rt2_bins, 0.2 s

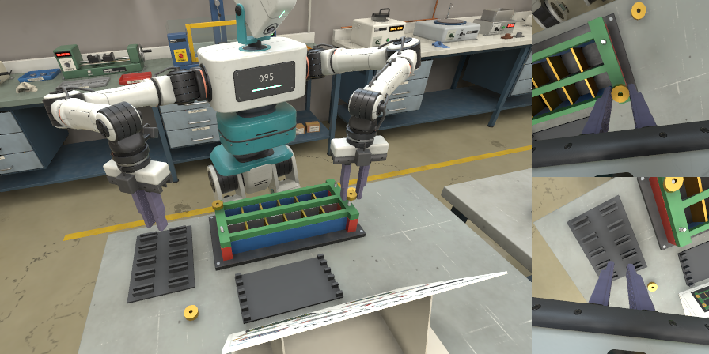R 408 -410 982, 1 0 -100, 68 73 1, 23. L 492 91 944, 0 0 -100, 35 94 0, 30. Base. Camera 976 -356 1464, -75 31 -59, 41 91 -4

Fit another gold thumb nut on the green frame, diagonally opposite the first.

0 128 128 128 128 128 128 209 128 128 124 126 128 128 255 128 128 128
